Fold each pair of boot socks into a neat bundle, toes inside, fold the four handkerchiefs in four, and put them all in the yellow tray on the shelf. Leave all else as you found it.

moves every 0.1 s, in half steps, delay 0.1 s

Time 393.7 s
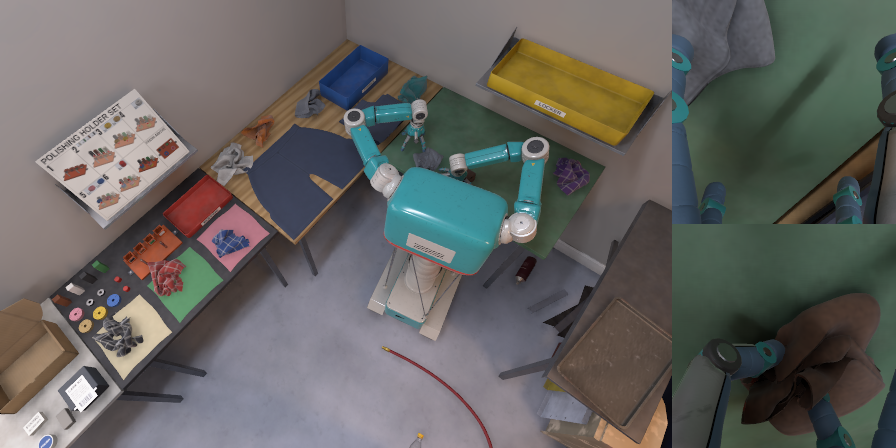C563 R618882497520595524562469572007t500492622i590500613m500512623r410500613e674806473 L571868545499600501422500437126t500573623i573500623m500428623r432500626e500820538

Lr496500497
Ri494500504r506500504 Lr496500497
Rt500522484i494500503r506500503 Lr496500497
Ri494500503r506500503 Lr496500497
Lr495500497
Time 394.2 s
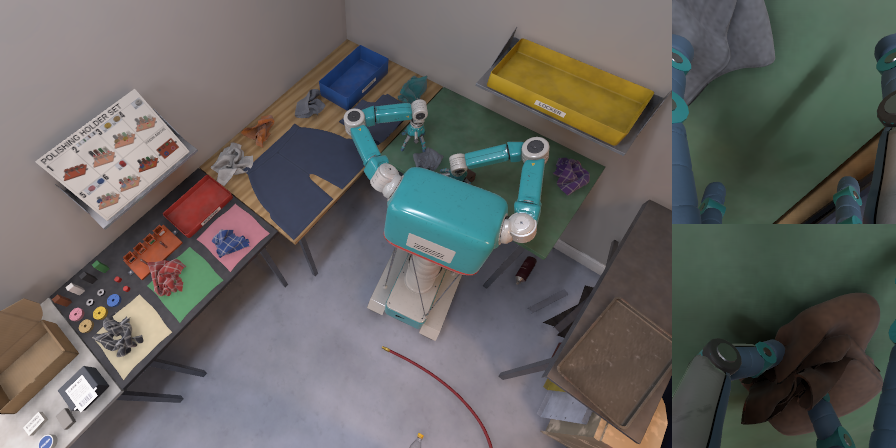C563 R618882497520595524562469572007t500492622i583500618m500512623r416500618e674806473 L571868545499600501422500437126t500573623i573500623m500428623r432500626e500820538

R498500496i496500502r505500502 Lr495500497
Lr495500497
Lr496500497
Ri498500501 Li502500499r495500497
Li508500496r490500495
Li516500491r478500487
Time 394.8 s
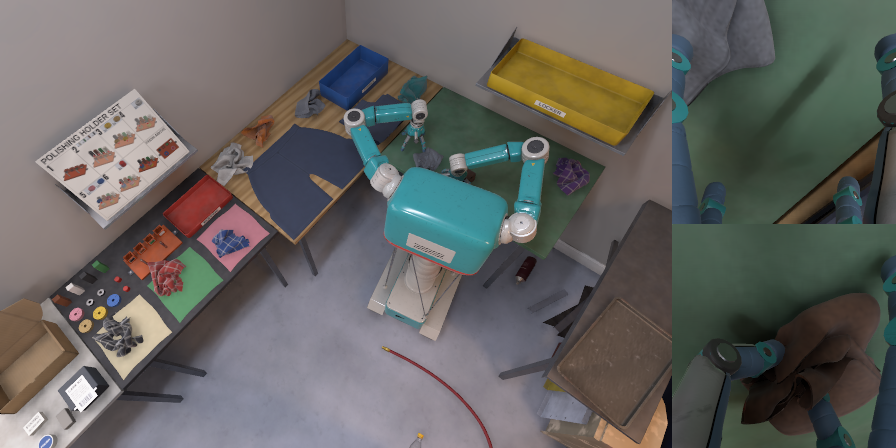C563 R618882496520595524562469572007t500492622i576500622m500512623r425500621e674806473 L571868545499600501422500437126t500573623i574500623m500428623r431500626e500820538

Lr473500483
Li511500493
Li510500492
Li508500494r494500495
Lr497500497
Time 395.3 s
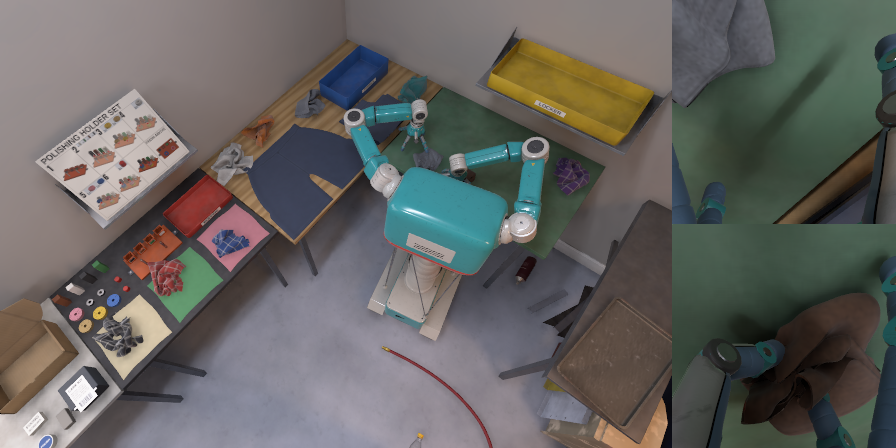C563 R618882496520595524562469572007t500492622i575500622m500512623r425500622e674806473 L571868546499600501422500437126t500573623i592500612m500428623r406500611e500820538

Lt500499500
R499498498 Lt500490500m500509500
R500494500 Lt500488500m500511500
R503486501 L500496496t500490499m500510499
R504476503 Lt500492499m500510499
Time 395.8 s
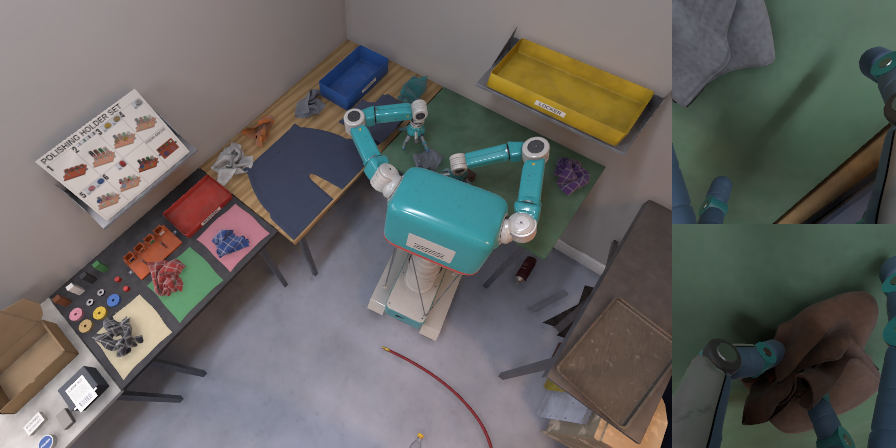C563 R618881497520595524562469572007t500492622i575500622m500512623r425500622e674805473 L571868545499600501422500437112t500563624i596500608m500437624r407500611e500820538

R506466504 L501496493501498497500t500494500m500511500
R507458505501502502500 L500496491500498496500t500494500m500512500
R507452505499502503500 L501496488500498496500t500495500m500512500
R509450504496500502500 L503496487503498496500t500494500m500512500
R511448504495500503500 L504496487503496496500t500493500m500512500
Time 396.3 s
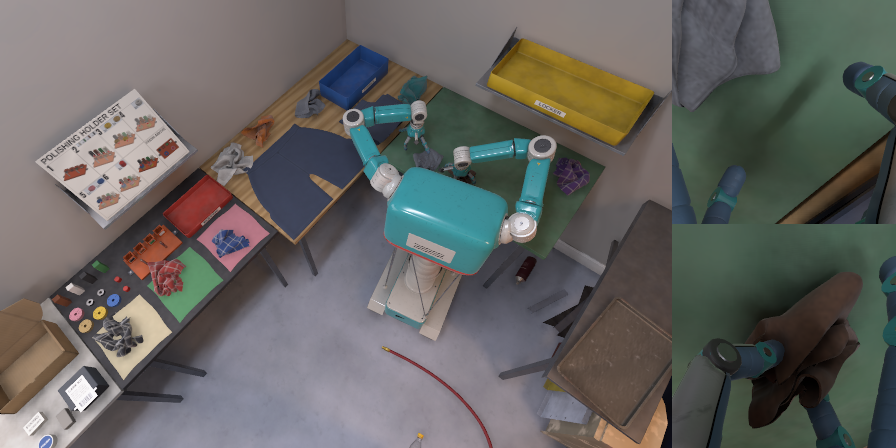C563 R620872498519595523563470572007t500492622i575500622m500512623r425500622e678801470 L571868543502600501423502436086t500553623i596500609m500454623r407500611e499820537

R510446502496500504500 L504496485503496496500t500492500m500505500
R511448499497500504500 L504498482503498496500t500492500m500505500
R513452498496500502500m500465472 L506498481503498496500t500492500
R516454496496502502500 L505498479503496496500t500499500
R517456494496502502500 L505498479504496496500t500492499i499500501m500514497r498500498
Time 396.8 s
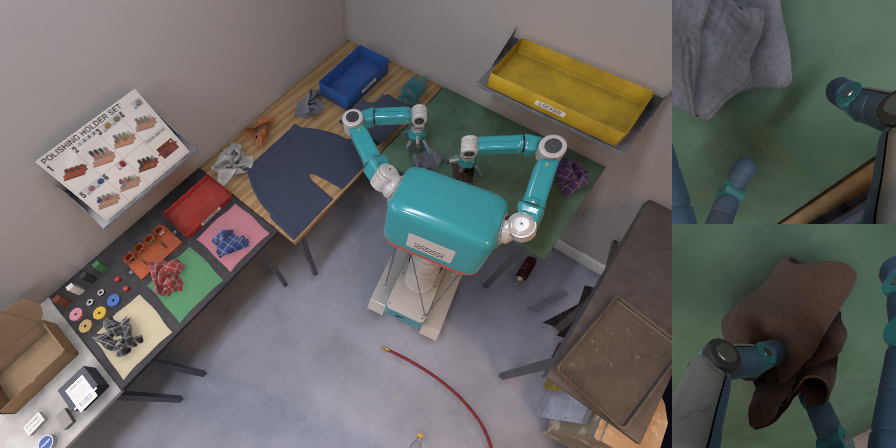C563 R624859498516597519564475573007t500492622i575500622m500512623r425500622e683795466 L573868539505600504425506434065t500541623i596500609m500463623r407500611e498820537

R520458490 L507498479504496496500t500496500i500500499m500501500r497500497
R524460486498500501500e526478476 L509498478504496496500t500495500
R529462481499500503500e530478471 L511498477503496496500
R532464479 L510498475503496496500t500499500i502500498
R534466478498500501500 L510500475504496496500i502500498
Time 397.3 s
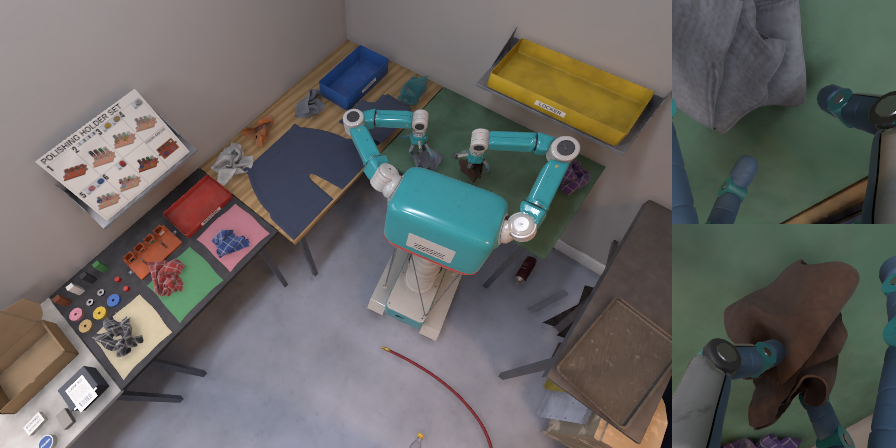C563 R630849495514597517564478573007t500492622i575500622m500512623r425500622e689789460 L575868534508599508428511432057t500536623i594500611m500465623r408500612e499820537

R535466476 L508500476504496496500i502500498
R535468476498500501500 L507500479504496498500
R532468475 L507500479504496498500i502500498
R533470477 L506500481503496496500i502500498
R533472477 L504500482i502500498
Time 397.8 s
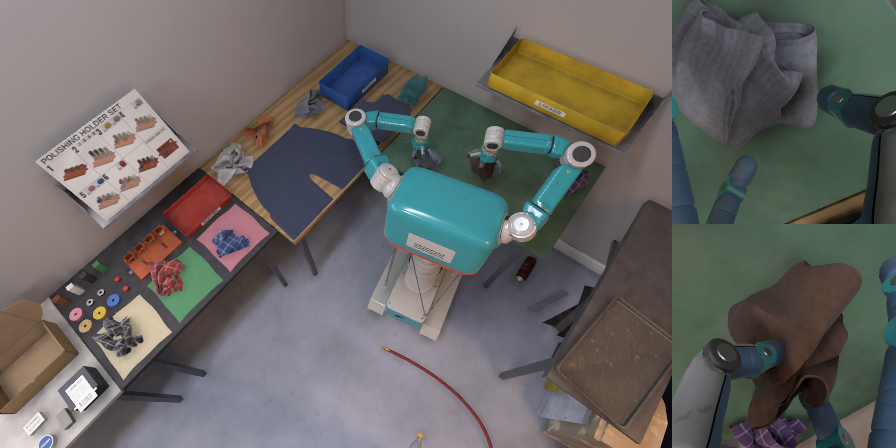C563 R639841489513598516565479574007t500492622i575500622m500512623r425500622e698786451 L577869529510599511431515429058t500536623i592500612m500465623r408500612e501821538

R532474475 L506502481502498499500i504500496
R534474474 L506504481504498498500
R534474474498502501500 L505504484504498498500
R534476474 L504504485501498497500
R536478473 L504504485501496497500
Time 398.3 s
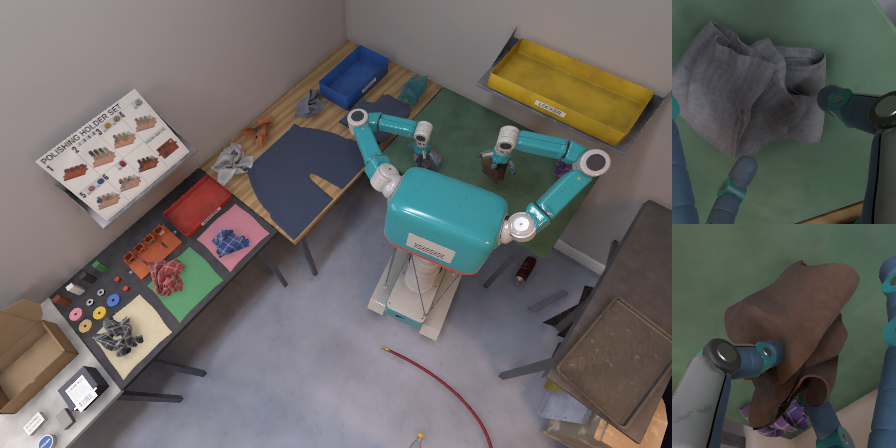C563 R649834482513598516565480573007t500492622i575500622m500512623r425500622e706784442 L579870524512598514433519428058t500536623i592500612m500464623r408500612e504822539

R535478471 L504506485
R531480473 L503506487502498499500
R525484478 L502504490502498499500
R520490486 L501502493
R512492489 L500500496502500499500
